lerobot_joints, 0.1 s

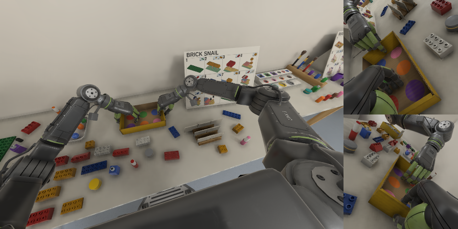R joints 72 41 -85 85 122 -51 -65, 490 -77 23, 1 24 -97, 1 97 24, 1, tips 16 38 122, 16 63 125, 7 45 63, -10 43 56, -22 41 51. L joints 52 29 -45 85 80 -86 -50, 492 110 18, 0 6 -100, 1 100 6, 63, tips 15 -6 124, 22 -82 124, 4 -85 124, -13 -80 122, -28 -81 109. Torso joints 331. Base. Head -15 51. Camera 95 -19 514, 60 -16 -78, -26 -97 0
{"right_j1.pos": 71.8, "right_j2.pos": 41.3, "right_j3.pos": -84.7, "right_j4.pos": 85.1, "right_j5.pos": 122.0, "right_j6.pos": -50.7, "right_j7.pos": -64.8, "right_grip.pos": 1, "right_thumb_x.pos": 15.6, "right_thumb_y.pos": 38.0, "right_thumb_z.pos": 122.5, "right_index_x.pos": 15.7, "right_index_y.pos": 63.0, "right_index_z.pos": 125.0, "right_middle_x.pos": 6.5, "right_middle_y.pos": 45.3, "right_middle_z.pos": 62.6, "right_ring_x.pos": -10.0, "right_ring_y.pos": 42.7, "right_ring_z.pos": 56.4, "right_little_x.pos": -21.8, "right_little_y.pos": 41.5, "right_little_z.pos": 51.4, "left_j1.pos": 51.8, "left_j2.pos": 29.0, "left_j3.pos": -45.3, "left_j4.pos": 85.4, "left_j5.pos": 79.8, "left_j6.pos": -86.0, "left_j7.pos": -50.3, "left_grip.pos": 65, "left_thumb_x.pos": 15.2, "left_thumb_y.pos": -5.7, "left_thumb_z.pos": 124.1, "left_index_x.pos": 21.7, "left_index_y.pos": -82.0, "left_index_z.pos": 124.2, "left_middle_x.pos": 4.3, "left_middle_y.pos": -85.0, "left_middle_z.pos": 124.1, "left_ring_x.pos": -12.5, "left_ring_y.pos": -80.0, "left_ring_z.pos": 122.0, "left_little_x.pos": -27.7, "left_little_y.pos": -81.3, "left_little_z.pos": 108.9, "t1.pos": 331.3, "forward.pos": 0.0, "left.pos": 0.0, "turn_left.pos": 0.0, "pan.pos": -15.1, "tilt.pos": 51.2}

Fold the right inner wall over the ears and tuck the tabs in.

{"right_j1.pos": 71.0, "right_j2.pos": 41.9, "right_j3.pos": -83.0, "right_j4.pos": 84.9, "right_j5.pos": 123.8, "right_j6.pos": -51.3, "right_j7.pos": -66.6, "right_grip.pos": 0, "right_thumb_x.pos": 17.5, "right_thumb_y.pos": 53.1, "right_thumb_z.pos": 116.5, "right_index_x.pos": 19.1, "right_index_y.pos": 42.5, "right_index_z.pos": 117.3, "right_middle_x.pos": 6.5, "right_middle_y.pos": 45.4, "right_middle_z.pos": 63.0, "right_ring_x.pos": -10.1, "right_ring_y.pos": 42.9, "right_ring_z.pos": 56.2, "right_little_x.pos": -21.4, "right_little_y.pos": 41.5, "right_little_z.pos": 51.4, "left_j1.pos": 51.5, "left_j2.pos": 28.8, "left_j3.pos": -46.5, "left_j4.pos": 84.7, "left_j5.pos": 78.2, "left_j6.pos": -86.1, "left_j7.pos": -50.4, "left_grip.pos": 65, "left_thumb_x.pos": 15.1, "left_thumb_y.pos": -8.0, "left_thumb_z.pos": 124.3, "left_index_x.pos": 21.3, "left_index_y.pos": -83.1, "left_index_z.pos": 125.8, "left_middle_x.pos": 4.1, "left_middle_y.pos": -85.3, "left_middle_z.pos": 124.7, "left_ring_x.pos": -12.6, "left_ring_y.pos": -79.8, "left_ring_z.pos": 122.0, "left_little_x.pos": -27.7, "left_little_y.pos": -81.4, "left_little_z.pos": 108.8, "t1.pos": 331.3, "forward.pos": 0.0, "left.pos": -0.1, "turn_left.pos": 0.0, "pan.pos": -15.1, "tilt.pos": 51.2}
